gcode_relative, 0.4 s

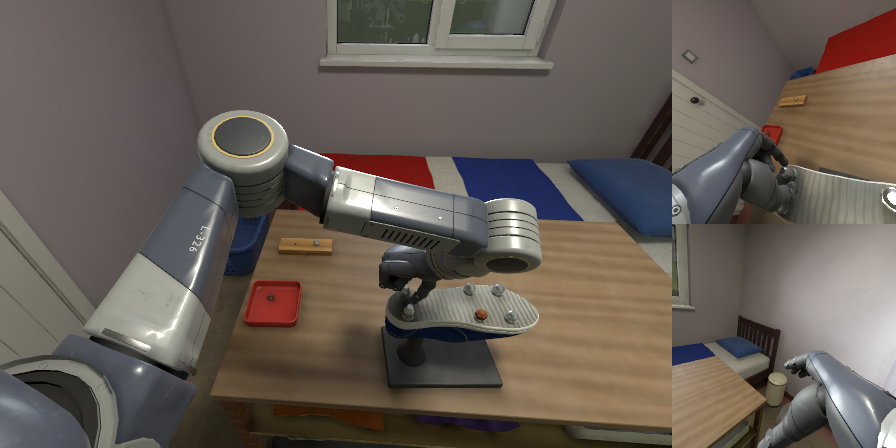R 302 -502 373, 61 8 -79, 60 -70 39, 96, tips 15 -12 123, 21 106 124, 4 106 125, -13 107 122, -28 104 102. L 491 49 193, 0 0 -100, -43 -90 0, 13, tips 15 -27 124, 15 -66 126, 7 -44 74, -10 -40 66, -21 -39 60. Base. Head 22 39. Camera 112 29 636, 72 29 -63, 37 -93 0

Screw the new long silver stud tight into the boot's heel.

T1 G91 G1 X-0.1 Y0.1 Z0.1
T2 G91 G1 X0.3 Y0.2 Z0.5 A0.1 B-0.2 C4.7 S2.4
T2 M100 (thumb) 0.2 -5.8 0.0
T2 M100 (index) 0.1 2.9 0.0
